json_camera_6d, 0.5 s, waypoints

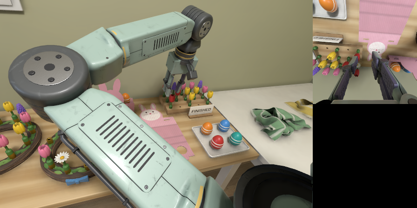R 62 -58 607, -17 64 75, -93 14 -33, 36. Camera 455, 8 -81 -58
{"arm": {"position": [0.062, -0.058, 0.607], "rotation": [0.321, 0.752, -0.576, -0.932, 0.145, -0.332], "gripper": 0.036}}

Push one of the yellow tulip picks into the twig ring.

{"arm": {"position": [0.165, -0.082, 0.686], "rotation": [0.249, 0.766, -0.592, -0.958, 0.102, -0.270], "gripper": 0.036}}
